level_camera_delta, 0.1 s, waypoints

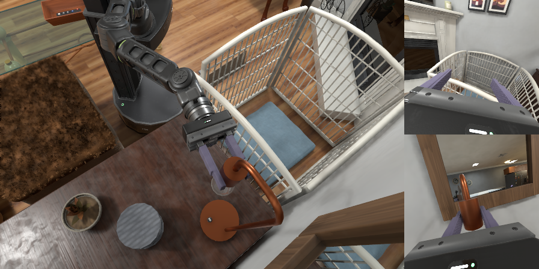R 92 479 140, 40 -5 -91, -91 -1 -40, 47. L 255 665 1255, 79 34 -51, -56 6 -83, 110. Camera 928, 5 90 44, 100 -6 0

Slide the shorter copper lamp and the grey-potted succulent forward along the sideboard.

R487496524498499498490 L499500501500500500500
